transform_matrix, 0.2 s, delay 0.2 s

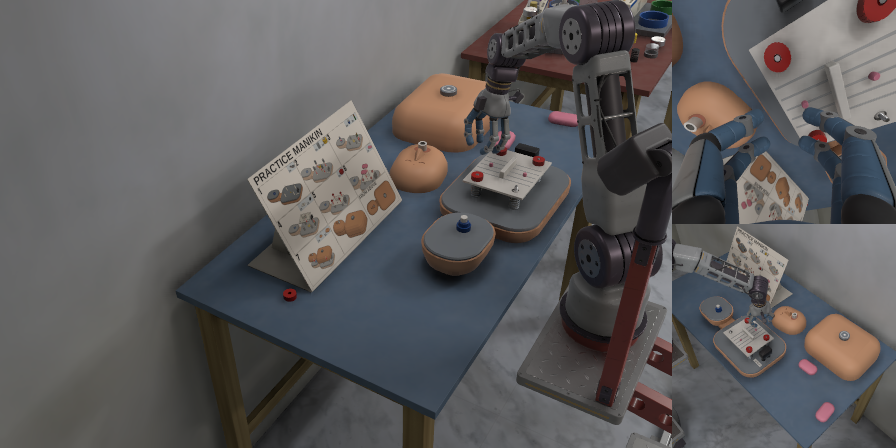R 737 -316 154, 11 15 -98, -90 44 -3, 42, tips 18 -29 146, 18 29 146, -18 25 146, -18 -25 145. Base. Camera 129 1196 1108, 47 -65 -60, -83 -55 -5
matrix: -0.432 -0.895 0.110 0.737 -0.884 0.444 0.148 -0.316 -0.181 -0.033 -0.983 0.154; gripper: 0.042; thumb: 0.018 -0.029 0.146; index: 0.018 0.029 0.146; middle: -0.018 0.025 0.146; ring: -0.018 -0.025 0.145
base: 0.000 0.000 0.000

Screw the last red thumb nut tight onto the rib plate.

matrix: 0.097 -0.990 0.106 0.755 -0.986 -0.081 0.143 -0.256 -0.133 -0.118 -0.984 0.159; index: 0.018 0.029 0.147; middle: -0.018 0.029 0.147; ring: -0.018 -0.029 0.146
